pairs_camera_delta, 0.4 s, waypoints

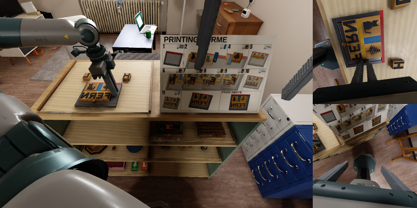R 138 -49 234, 0 68 73, 83 41 -38, 128. L -189 -58 646, 14 68 72, 1 -73 68, 12. Base. Camera 471, 0 -68 -73

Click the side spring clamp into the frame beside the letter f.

R: position x=+0 y=+1 z=+0 rotation rx=+0.1 ry=+0.0 rz=+0.0 | L: position x=+0 y=-2 z=-2 rotation rx=-0.1 ry=+0.0 rz=+0.0 grip=+15 | base forward=+0 left=+0 turn_left=+0.0
